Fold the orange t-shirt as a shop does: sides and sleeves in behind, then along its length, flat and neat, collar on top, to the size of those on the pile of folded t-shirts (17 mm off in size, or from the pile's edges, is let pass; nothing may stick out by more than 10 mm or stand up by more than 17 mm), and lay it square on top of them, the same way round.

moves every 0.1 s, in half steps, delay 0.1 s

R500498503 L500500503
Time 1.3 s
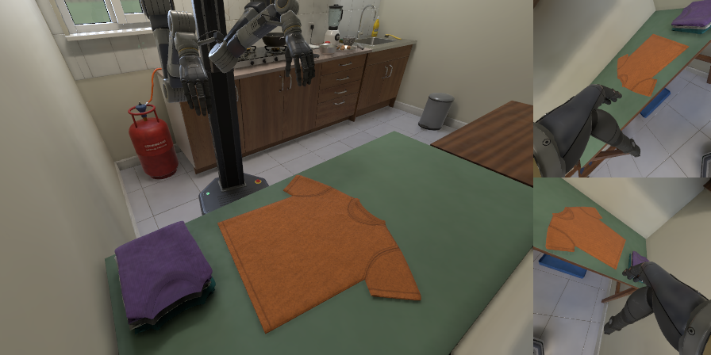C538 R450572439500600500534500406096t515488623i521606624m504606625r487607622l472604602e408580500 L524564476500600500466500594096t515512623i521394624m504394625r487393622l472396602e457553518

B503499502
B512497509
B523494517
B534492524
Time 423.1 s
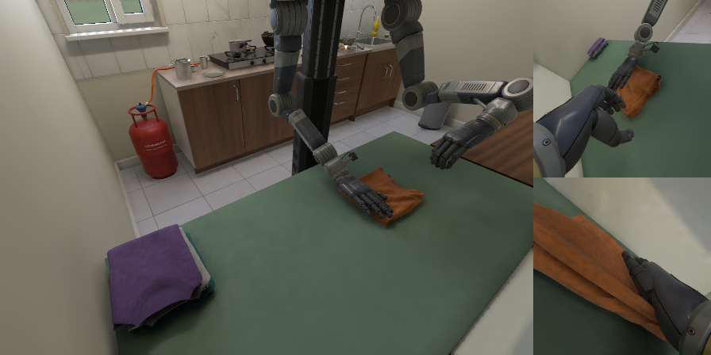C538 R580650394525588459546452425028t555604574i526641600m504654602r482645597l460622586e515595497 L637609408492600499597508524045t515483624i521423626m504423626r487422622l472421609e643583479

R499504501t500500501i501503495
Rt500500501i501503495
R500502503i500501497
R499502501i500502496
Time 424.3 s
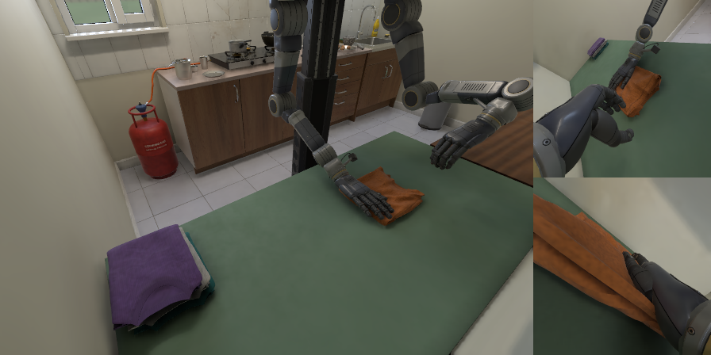C538 R580651394525588459546452425031t555604574i527645595m504654602r482645597l460622586e515595496 L637609408492600499597508524045t515483624i521423626m504423626r487422622l472421609e643583479

hold
Rt501500500
R499492501
R500482503
R501472501
R504464504501500501500
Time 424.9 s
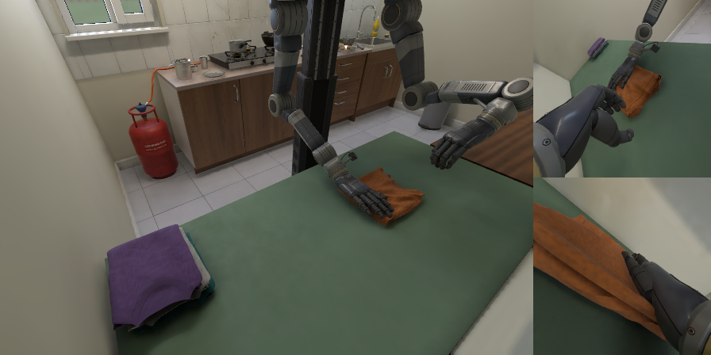C538 R580649394525588459546452425030t556604574i527643596m504654602r482645597l460622586e515595497 L637609408492600499597508524045t515483624i521423626m504423626r487422622l472421609e643583479

R509468508
R516478512
R531486522
R541490529
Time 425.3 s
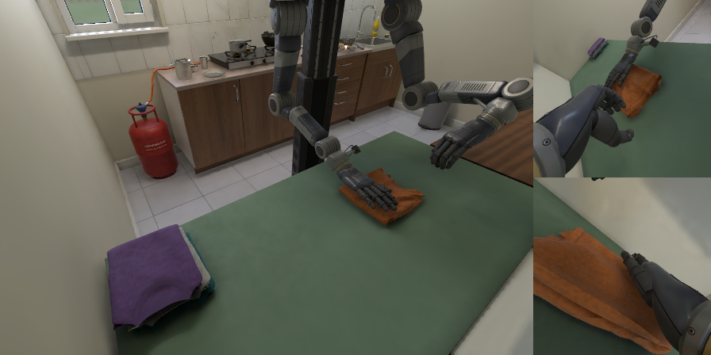C538 R582643395525588460546453425030t556604574i527643596m504654602r482645597l460622586e515595499 L637609408492600499597508524045t515483624i521423626m504423626r487422622l472421609e643583479

R546494530
R546496530500502500500
R535502523
R522512517
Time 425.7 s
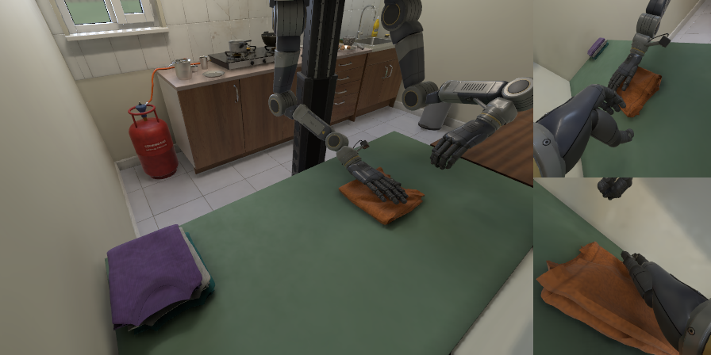C538 R592642401524588460546453424030t556604574i527643596m504654602r482645597l460622586e515595498 L637609408492600499597508524045t515483624i521423626m504423626r487422622l472421609e643583479

R513526512
R507534507
R503530503
R500524503
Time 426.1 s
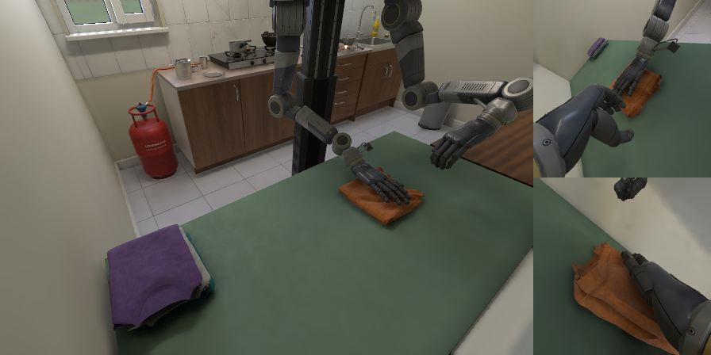C538 R596647404524588460546453424030t556604574i527643596m504654602r482645597l460622586e515595496 L637609408492600499597508524045t515483624i521423626m504423626r487422622l472421609e643583479

hold
R499502501
hold
hold
R499500501
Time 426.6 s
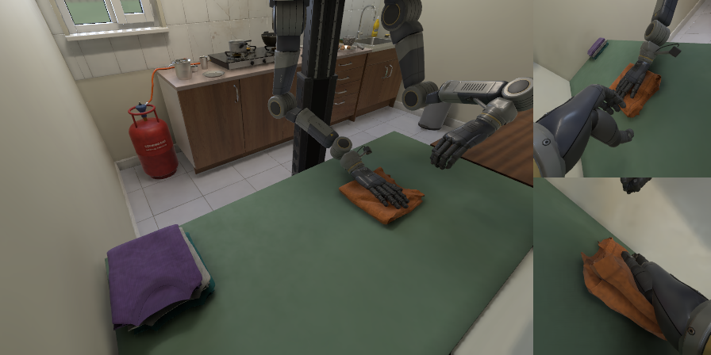C538 R596650404524588460546453424030t556604574i527643596m504654602r482645597l460623586e515595494 L637609408492600499597508524045t515483624i521423626m504423626r487422622l472421609e643583479

hold
R499500501
R499502501
R499504501
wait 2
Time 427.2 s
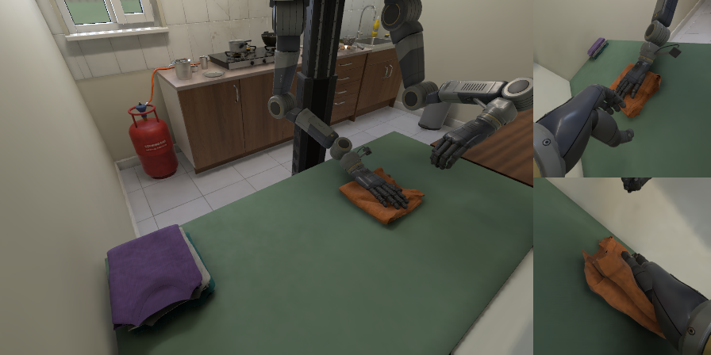C538 R596651404524588460546453424030t556604574i527643596m504654602r482645597l460623586e515595494 L637609408492600499597508524045t515483624i521423626m504423626r487422622l472421609e643583479

R499502501l500500499
hold
R499502501
R499502501
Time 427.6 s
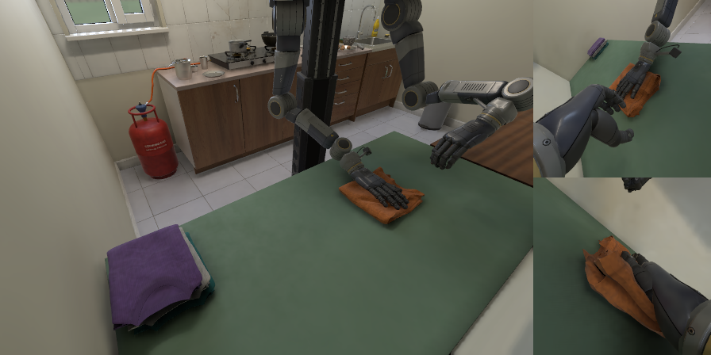C538 R596651404524588460546453424030t556604574i527643596m504654602r482645597l460623585e515595494 L637609408492600499597508524045t515483624i521423626m504423626r487422622l472421609e643583479

R499502501l500500501
R499504501
hold
hold
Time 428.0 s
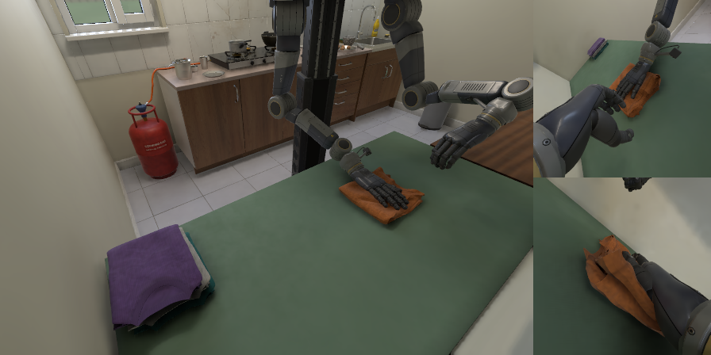C538 R596651404524588460546453424030t556604574i527643596m504654602r482645597l460623585e515595493 L637609408492600499597508524045t515483624i521423626m504423626r487422622l472421609e643583479

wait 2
Rt500499500
hold
Rt500499500
hold
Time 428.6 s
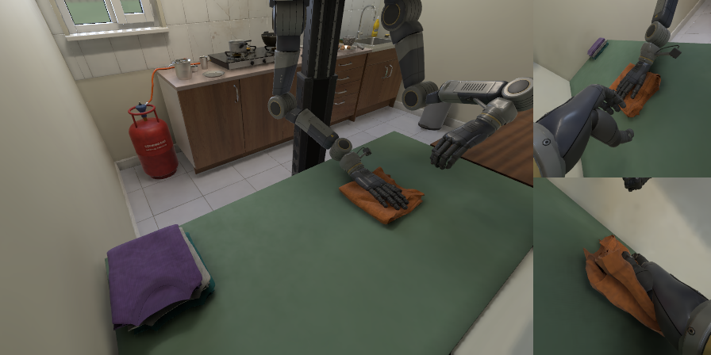C538 R596651404524588460546453424030t556603574i527643596m504654602r482645597l460623585e515595493 L637609408492600499597508524045t515483624i521423626m504423626r487422622l472421609e643583479

R499496501t499501500r500499501
R500486503t498501500
R502476504t499501500
R502464504
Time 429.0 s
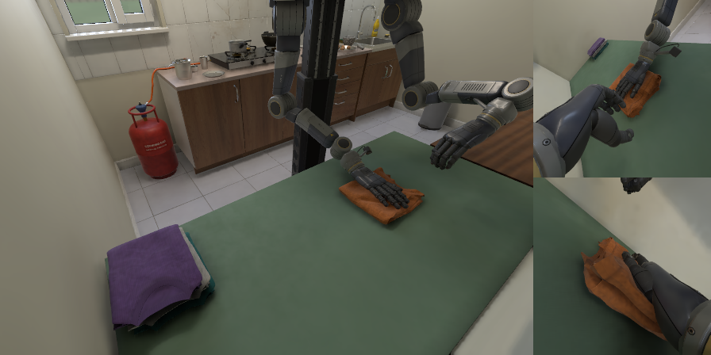C538 R596649404524588460546453424029t555604574i527643596m504654602r482644598l460623585e515595494 L637609408492600499597508524045t515483624i521423626m504423626r487422622l472421609e643583479

R508464509t501500500r500501499
R517472517
R530480526
R542486537
